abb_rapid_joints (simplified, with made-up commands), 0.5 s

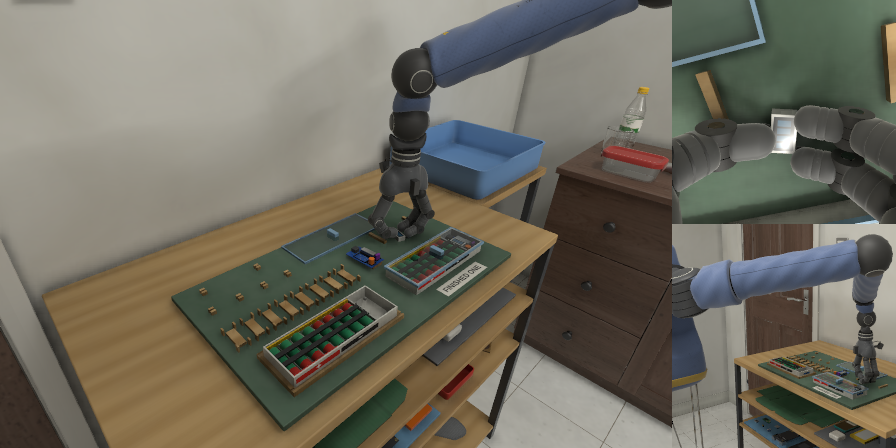R joints 109 47 -128 101 -65 8 -108, 764 -373 23, 0 0 -100, -34 -94 0, 11, tips 0 -17 159, 15 16 161, -15 16 160. Torso joints 638. Base. Camera 288 308 520, 61 -61 -50, -70 -71 1
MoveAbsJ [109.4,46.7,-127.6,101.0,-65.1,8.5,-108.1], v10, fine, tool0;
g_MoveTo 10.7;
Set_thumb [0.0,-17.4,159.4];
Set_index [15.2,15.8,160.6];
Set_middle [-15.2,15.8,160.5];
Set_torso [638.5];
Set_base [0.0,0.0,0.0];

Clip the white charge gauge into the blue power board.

MoveAbsJ [110.2,46.8,-126.9,101.4,-66.2,9.1,-106.0], v10, fine, tool0;
g_MoveTo 0.0;
Set_thumb [0.0,-9.2,154.1];
Set_index [15.2,9.8,157.4];
Set_middle [-15.2,9.8,157.3];
Set_base [0.0,-0.1,0.0];
